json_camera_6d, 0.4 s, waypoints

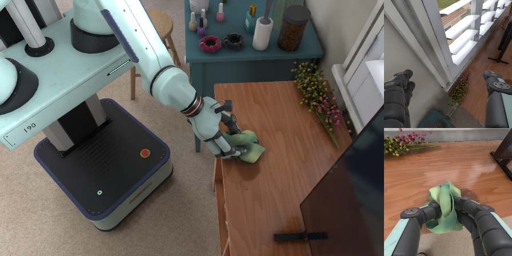R 124 44 802, 66 52 54, -19 81 -55, 5, tips 0 -14 177, 15 13 177, -15 13 177. L 309 -382 646, 66 73 16, -70 68 -21, 152, tips 0 92 177, 15 -91 178, -15 -91 178. Camera 1484, -2 -56 -83
{"right": {"position": [0.124, 0.044, 0.802], "rotation": [0.728, -0.260, -0.634, -0.190, 0.812, -0.552], "gripper": 0.005, "thumb": [0.000, -0.014, 0.177], "index": [0.015, 0.013, 0.177], "middle": [-0.015, 0.013, 0.177]}, "left": {"position": [0.309, -0.382, 0.646], "rotation": [0.269, -0.028, -0.963, -0.698, 0.683, -0.215], "gripper": 0.152, "thumb": [0.000, 0.092, 0.177], "index": [0.015, -0.091, 0.178], "middle": [-0.015, -0.091, 0.178]}}

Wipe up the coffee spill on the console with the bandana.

{"right": {"position": [0.136, 0.102, 0.764], "rotation": [0.728, -0.259, -0.634, -0.189, 0.814, -0.549], "gripper": 0.000, "thumb": [0.000, -0.005, 0.173], "index": [0.015, 0.004, 0.174], "middle": [-0.015, 0.004, 0.173]}, "left": {"position": [0.309, -0.381, 0.645], "rotation": [0.269, -0.027, -0.963, -0.698, 0.683, -0.214], "gripper": 0.152, "thumb": [0.000, 0.092, 0.177], "index": [0.015, -0.091, 0.178], "middle": [-0.015, -0.091, 0.178]}}
